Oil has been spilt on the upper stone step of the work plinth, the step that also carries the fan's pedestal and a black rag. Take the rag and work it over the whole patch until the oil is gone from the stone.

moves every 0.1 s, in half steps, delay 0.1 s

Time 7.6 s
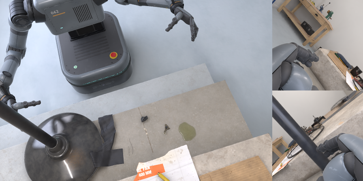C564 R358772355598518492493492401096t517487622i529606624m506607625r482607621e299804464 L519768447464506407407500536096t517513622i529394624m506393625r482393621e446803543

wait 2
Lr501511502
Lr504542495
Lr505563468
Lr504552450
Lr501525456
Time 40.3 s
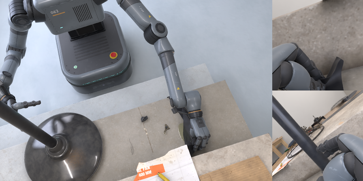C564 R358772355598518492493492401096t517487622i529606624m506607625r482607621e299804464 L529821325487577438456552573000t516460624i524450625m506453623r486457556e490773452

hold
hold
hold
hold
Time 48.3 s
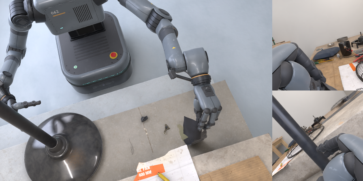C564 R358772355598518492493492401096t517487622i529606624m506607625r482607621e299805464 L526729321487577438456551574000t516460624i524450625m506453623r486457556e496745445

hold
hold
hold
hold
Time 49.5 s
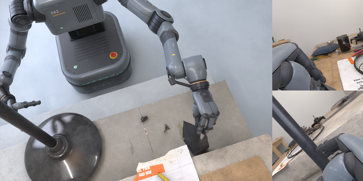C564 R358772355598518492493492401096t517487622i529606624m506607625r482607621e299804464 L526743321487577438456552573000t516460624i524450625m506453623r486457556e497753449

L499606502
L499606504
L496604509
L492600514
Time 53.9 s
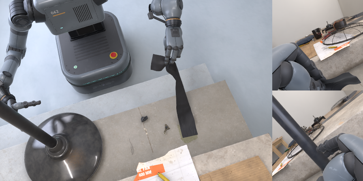C564 R358772355598518492493492401096t517487622i529606624m506607625r482607621e299804464 L504751401482586453479544587000t516461624i524450625m506453624r486457556e510748531

L503438499493500497500e504482489
L501454498494500498500
L501476498
L503492499
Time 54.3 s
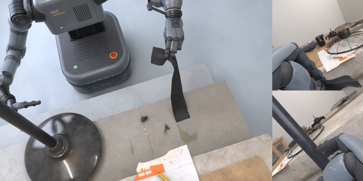C564 R358772355598518492493492401096t517487622i529606624m506607625r482607621e299804464 L504737400483584448480548585000t516461624i524450625m506453624r486457556e512745528

hold
hold
hold
hold
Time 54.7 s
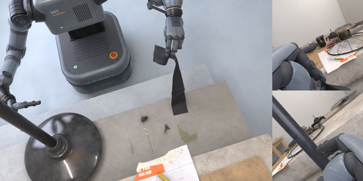C564 R358772355598518492493492401096t517487622i529606624m506607625r482607621e299804464 L505736400483584448480549585000t516461624i524450625m506453624r486457556e512745528

hold
hold
hold
hold
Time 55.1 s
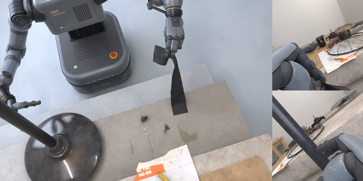C564 R358772355598518492493492401096t517487622i529606624m506607625r482607621e299804464 L505736400483584448480549585000t516461624i524450625m506453624r486457556e512745528

hold
hold
hold
hold
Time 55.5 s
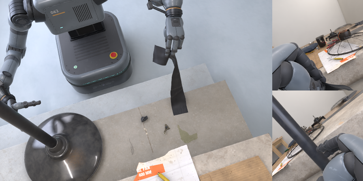C564 R358772355598518492493492401096t517487622i529606624m506607625r482607621e299804464 L505736400483584448480549585000t515461624i524450625m506453624r486457556e512745528

hold
hold
hold
hold
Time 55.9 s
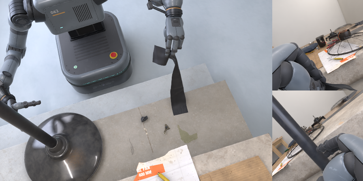C564 R358772355598518492493492401096t517487622i529606624m506607625r482607621e299804464 L505736400483584448480549585000t515461624i524450625m506453624r486457556e512745528

hold
hold
hold
hold
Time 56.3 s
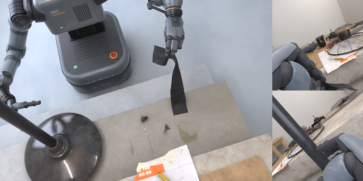C564 R358772355598518492493492401096t517487622i529606624m506607625r482607621e299804464 L505736400483584448480549585000t515460624i524450625m506453624r486457556e512745528

hold
hold
hold
hold
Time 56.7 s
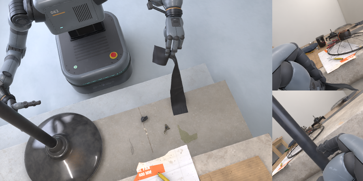C564 R358772355598518492493492401096t517487622i529606624m506607625r482607621e299804464 L505736400483584448480549585000t516460624i524450625m506453624r486457556e512745528

hold
hold
hold
hold
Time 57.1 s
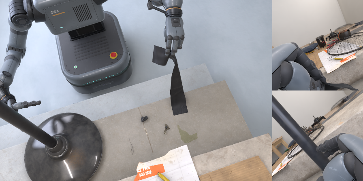C564 R358772355598518492493492401096t517487622i529606624m506607625r482607621e299804464 L505736400483584448480549585000t516460624i524450625m506453624r486457556e512745528

hold
hold
hold
hold
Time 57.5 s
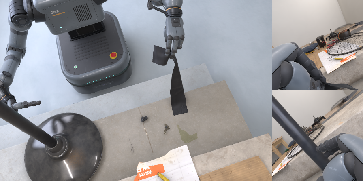C564 R358772355598518492493492401096t517487622i529606624m506607625r482607621e299804464 L505736400483584448480549585000t516460624i524450625m506453624r486457556e512745528

hold
Le502520494
Le504538484
Le504546474
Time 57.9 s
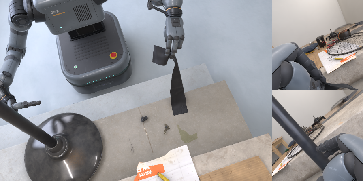C564 R358772355598518492493492401096t517487622i529606624m506607625r482607621e299804464 L504736400483584448480549585000t515460624i524450625m506453624r486457556e512747527

L500498500e503548471
Le501550470
Le498552465
L502502494e497548463
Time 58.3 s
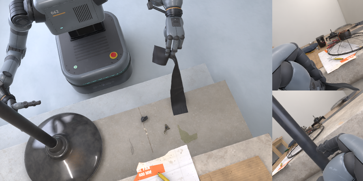C564 R358772355598518492493492401096t517487622i529606624m506607625r482607621e299805464 L504736400483584448480549585000t515460624i524450625m506453624r486457556e512757521

L504514478499498502500e499530470
L506528457497494501500
L508542439497492503500
L511552425497490503500
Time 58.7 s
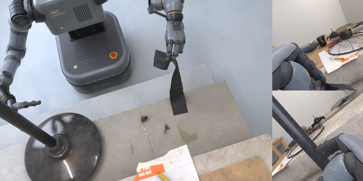C564 R358772355598518492493492401096t517487622i529606624m506607625r482607621e299804464 L505739395484583447478549584000t515460624i524450625m506453624r486457556e512764515

L514556418497490503500
L514558418496490505500
L514560420496488505500
L514566424496490505500
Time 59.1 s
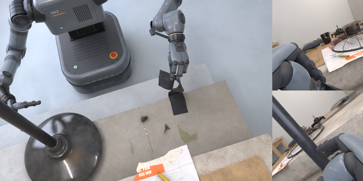C564 R358772355598518492493492401096t517487622i529606624m506607625r482607621e299804464 L508751377485582445471549582000t516460624i524450625m506453624r486457556e514764506

L513570432495492502500
L513576439497494503500
L513580445497496503500
L513582449497496503500
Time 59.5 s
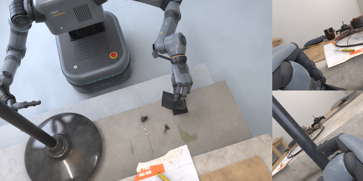C564 R358772355598518492493492401096t517487622i529606624m506607625r482607621e299804464 L510764364486581443465550579000t516460624i524450625m506453624r486457556e510772494

L512582453497496503500
L512582453497496503500
L513582454497496503500
L513582454497496503500
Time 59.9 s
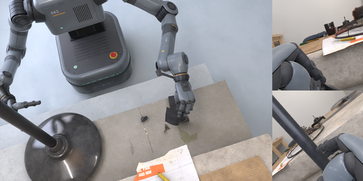C564 R358772355598518492493492401096t517487622i529606624m506607625r482607621e299804464 L513784351485579441462551577000t516460624i524450625m506453624r486457556e504781486

L513580454497496503500
L512578457497496503500
L512572462
L511566466
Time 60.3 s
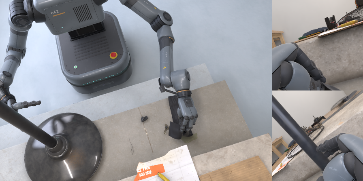C564 R358772355598518492493492401096t517487622i529606624m506607625r482607621e299804464 L516802341485578439459551575000t516460624i524450625m506453624r486457556e497787476

L512560468
L511556470
L513548473
L512538475
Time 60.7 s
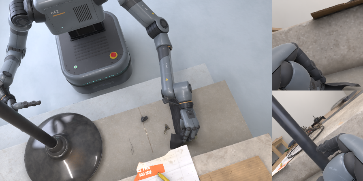C564 R358772355598518492493492401096t517487622i529606624m506607625r482607621e299804464 L518816334485577439459551575000t516460624i524450625m506453624r486457556e492787468

L511526476
L509516482
L505512491
hold
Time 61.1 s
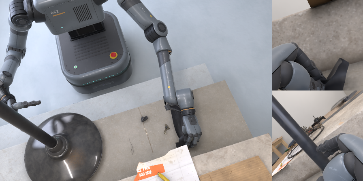C564 R358772355598518492493492401096t517487622i529606624m506607625r482607621e299804464 L520821328485577438459552575000t516460624i524450625m506453624r486457556e491782460

hold
hold
hold
hold
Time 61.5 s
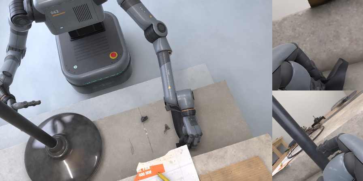C564 R358772355598518492493492401096t517487622i529606624m506607625r482607621e299804464 L520821328485577438459552575000t516460624i524450625m506453624r486457556e491782459

hold
hold
hold
hold
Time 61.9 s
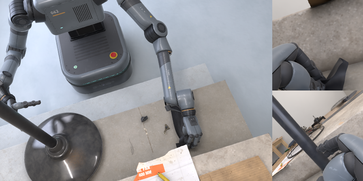C564 R358772355598518492493492401096t517487622i529606624m506607625r482607621e299804464 L520821328485577438459552575000t516460624i524450625m506453624r486457556e490782459

hold
hold
hold
hold
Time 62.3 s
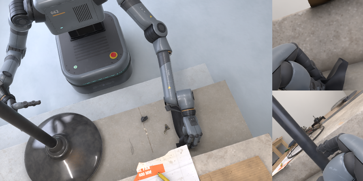C564 R358772355598518492493492401096t517487622i529606624m506607625r482607621e299804464 L520821328485577438459552575000t516460624i524450625m506453624r486457556e490782459

hold
hold
hold
hold
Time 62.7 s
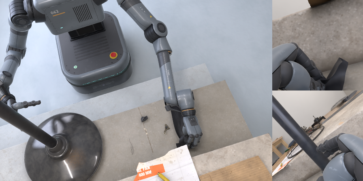C564 R358772355598518492493492401096t517487622i529606624m506607625r482607621e299804464 L520821328485577438459552575000t516460624i524450625m506453624r486457556e490782459

hold
hold
hold
hold
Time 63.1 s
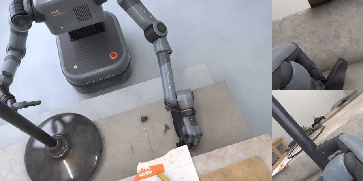C564 R358772355598518492493492401096t517487622i529606624m506607625r482607621e299804464 L520821328485577438459552575000t516460624i524450625m506453624r486457556e490782459

hold
hold
hold
hold
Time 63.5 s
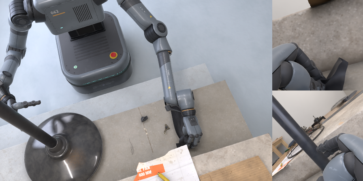C564 R358772355598518492493492401096t517487622i529606624m506607625r482607621e299804464 L520821328485577438459552575000t516460624i524450625m506453624r486457556e490782459

hold
hold
hold
hold
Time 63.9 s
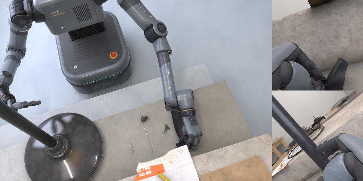C564 R358772355598518492493492401096t517487622i529606624m506607625r482607621e299804464 L520821328485577438459552575000t516460624i524450625m506453624r486457556e490782459

hold
hold
hold
hold
